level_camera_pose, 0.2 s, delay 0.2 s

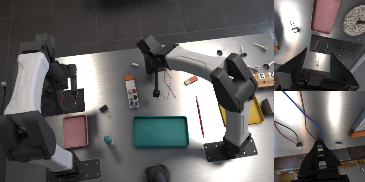R 65 885 468, -11 87 49, -98 -1 -21, 16. L -263 777 297, 3 100 1, -99 3 -14, 75. Camera 1751, 0 92 39, 100 0 0
R516721367489587549402499479016 L434694324503600501401503486075

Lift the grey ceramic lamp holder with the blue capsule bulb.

R516721367489587548402500479013 L438695327507600501401507485063
